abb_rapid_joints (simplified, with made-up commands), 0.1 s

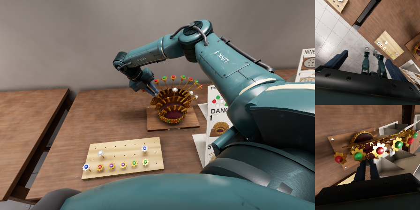R joints 95 26 -123 65 -87 99 -116, 512 -328 213, -31 -51 -80, -39 -70 60, 14. L joints 123 41 -97 92 -65 103 -128, 450 201 484, 0 0 -100, 0 -100 0, 110. Torso joints 459. Base. Head -36 46. Camera 95 -47 638, 57 -41 -72, -58 -81 0
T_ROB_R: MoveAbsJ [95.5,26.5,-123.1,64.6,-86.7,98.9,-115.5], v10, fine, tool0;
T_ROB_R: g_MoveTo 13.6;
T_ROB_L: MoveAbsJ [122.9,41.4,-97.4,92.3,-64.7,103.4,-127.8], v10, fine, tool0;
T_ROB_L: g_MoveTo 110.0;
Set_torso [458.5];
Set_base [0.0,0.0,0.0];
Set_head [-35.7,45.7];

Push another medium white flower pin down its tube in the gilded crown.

T_ROB_R: MoveAbsJ [94.4,26.2,-123.7,64.0,-87.3,98.6,-115.3], v80, fine, tool0;
T_ROB_R: g_MoveTo 0.0;
Set_head [-35.5,45.6];
